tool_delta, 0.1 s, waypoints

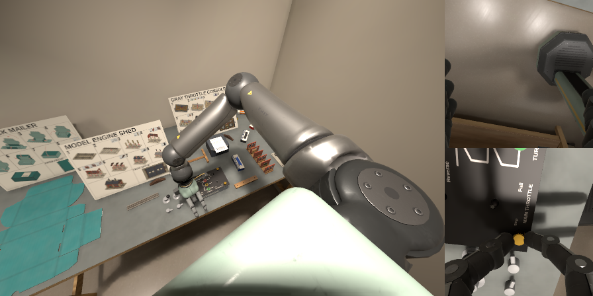R -144 681 290, 1 100 1, 59 1 -80, 8, tips 0 -14 144, 23 85 142, 0 12 147, -23 87 141. L -547 355 -134, 0 100 0, 82 0 57, 126, tips 0 76 145, 23 -74 147, 0 -74 147, -23 -74 147. Base. Head -34 49. Camera 738, 0 75 66, 100 0 0

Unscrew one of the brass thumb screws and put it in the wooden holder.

R500499500501500418492t500508497i500494503m500487495r500496502 L501500500500500500500 B500500500 E501500
